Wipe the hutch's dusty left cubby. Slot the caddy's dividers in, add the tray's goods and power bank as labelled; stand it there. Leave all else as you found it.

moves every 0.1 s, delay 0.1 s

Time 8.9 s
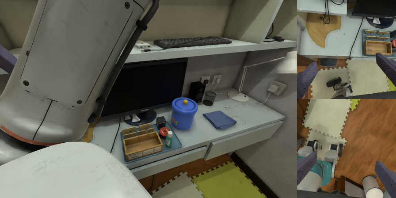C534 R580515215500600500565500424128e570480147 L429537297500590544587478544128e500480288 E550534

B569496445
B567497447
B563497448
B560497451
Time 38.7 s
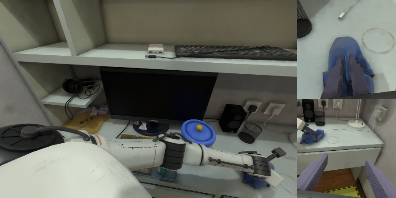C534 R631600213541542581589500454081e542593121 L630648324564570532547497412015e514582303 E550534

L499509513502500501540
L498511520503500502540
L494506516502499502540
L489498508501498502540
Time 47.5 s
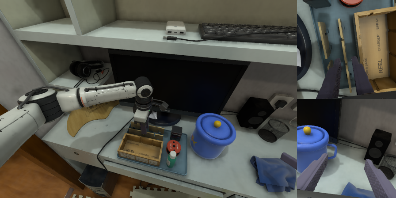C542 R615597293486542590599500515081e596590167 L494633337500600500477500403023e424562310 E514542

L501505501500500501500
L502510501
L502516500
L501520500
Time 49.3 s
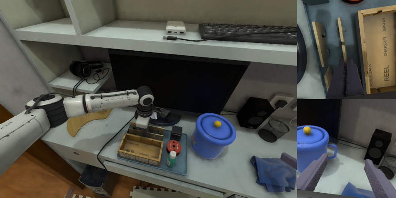C542 R615597293486542590599500515081e596590166 L494643337499600500477500403004e426567308 E514542

L500473500
L500464499
L498463493
L496468485
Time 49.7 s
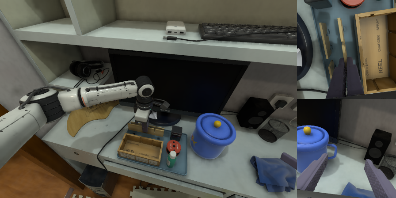C542 R615597293486542590599500515081e596590167 L494630337500600500477500403004e425563310 E514542

L493484472
L491500463
L492506468
L495505480
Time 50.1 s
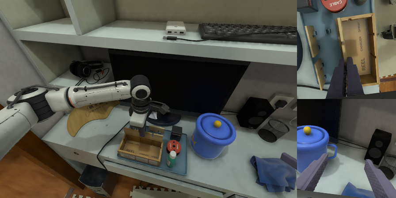C542 R615597293486542590599500515081e596590167 L491625323500600501477501403004e418562308 E514542

L498503491
hold
hold
hold
L500504500
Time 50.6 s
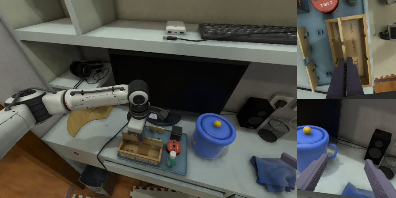C542 R615597293486542590599500515081e596590167 L491626321499600500477500403004e417562308 E514542

L500508501
L500510501
L501510500
hold
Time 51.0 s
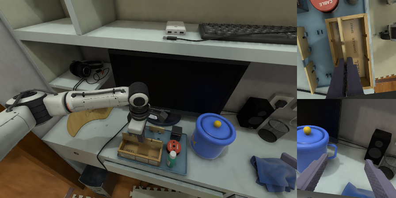C542 R615597293486542590599500515081e596590166 L491629321499600500477500403004e417564307 E514542

L500502500
hold
hold
L500506500
L500514500
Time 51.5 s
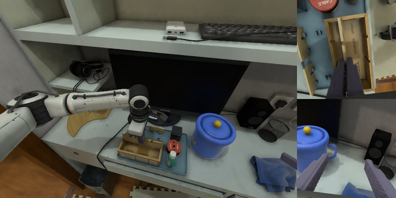C542 R615597293486542590599500515081e596590167 L491631321500600500477500403004e417565307 E514542

L500519500e501504498
L500521500
L500519500
L500515500
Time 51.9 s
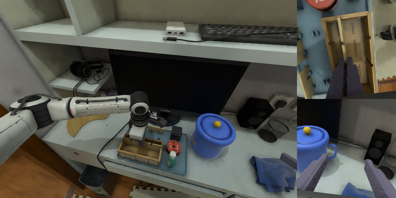C542 R615597293486542590599500515081e596590167 L491639321499600500477500403004e418567306 E514542

L500508500
hold
hold
L500501500500500500511
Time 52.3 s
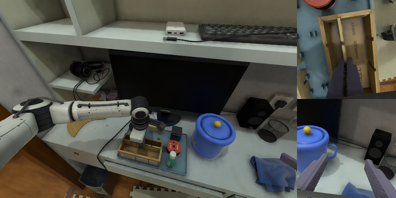C542 R615597293486542590599500515081e596590167 L491643321499600500477500403004e418569306 E514542

hold
hold
hold
hold
hold
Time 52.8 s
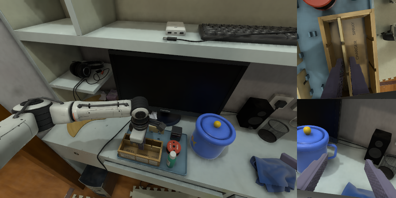C542 R615597293486542590599500515081e596590166 L491643321499600500477500403015e418569305 E514542

L500496500
L500489500
L499480504500500500503
L497473512
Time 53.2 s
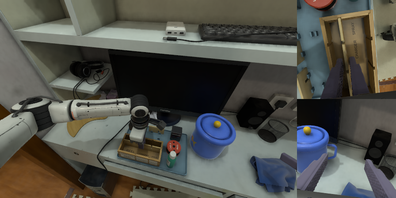C542 R615597293486542590599500515081e596590167 L490638322500600500477500403015e417567306 E514542

L493476527500500500508
L488489544
L486500552500500500506
L487504551
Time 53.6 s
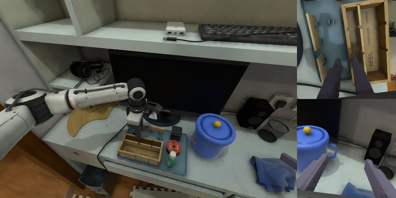C542 R615597293486542590599500515081e596590167 L486632336499600500477500403024e417563308 E514542

L490504541
L493504528
L496503516
hold
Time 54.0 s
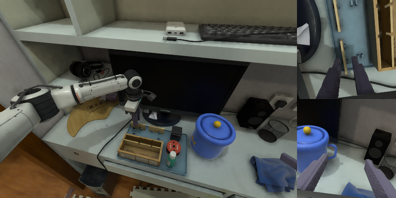C542 R615597293486542590599500515081e596590166 L482634352500600499477499403024e421562309 E514542

hold
hold
hold
hold
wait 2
